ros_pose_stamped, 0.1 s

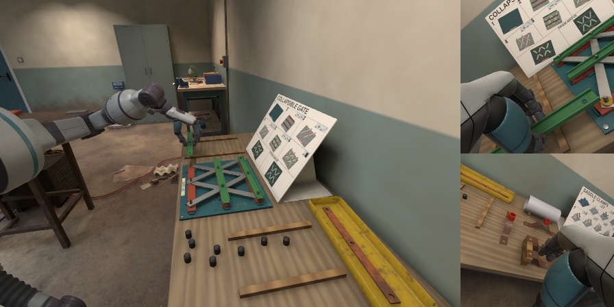R 629 -171 172, 0 0 -100, 100 0 0, 119, tips 21 -14 152, 30 130 154, 6 130 155. L 489 633 66, 5 6 -100, -94 -33 -7, 19, tips 22 -38 153, 34 -77 154, 9 -77 155. Camera 826 -196 424, -16 89 -43, 99 17 -2
right_pose: {position: {x: 0.6291, y: -0.1706, z: 0.1724}, orientation: {x: 0.707, y: 0.707, z: -0.001, w: 0.000}}
right_gripper: {position: 0.1190}
right_thumb: {thumb_x: 0.0213, thumb_y: -0.0136, thumb_z: 0.1519}
right_index: {index_x: 0.0299, index_y: 0.1296, index_z: 0.1536}
right_middle: {middle_x: 0.0057, middle_y: 0.1303, middle_z: 0.1545}
left_pose: {position: {x: 0.4886, y: 0.6327, z: 0.0659}, orientation: {x: -0.816, y: 0.577, z: -0.003, w: 0.040}}
left_gripper: {position: 0.0188}
left_thumb: {thumb_x: 0.0215, thumb_y: -0.0378, thumb_z: 0.1530}
left_index: {index_x: 0.0335, index_y: -0.0770, index_z: 0.1541}
left_middle: {middle_x: 0.0090, middle_y: -0.0771, middle_z: 0.1546}

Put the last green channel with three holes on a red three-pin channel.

right_pose: {position: {x: 0.6290, y: -0.1712, z: 0.1714}, orientation: {x: 0.707, y: 0.707, z: 0.000, w: -0.001}}
left_pose: {position: {x: 0.5103, y: 0.5713, z: 0.0672}, orientation: {x: -0.815, y: 0.577, z: -0.001, w: 0.040}}
left_gripper: {position: 0.0042}
left_thumb: {thumb_x: 0.0245, thumb_y: -0.0678, thumb_z: 0.1420}
left_index: {index_x: 0.0315, index_y: -0.0639, index_z: 0.1495}
left_middle: {middle_x: 0.0079, middle_y: -0.0619, middle_z: 0.1476}
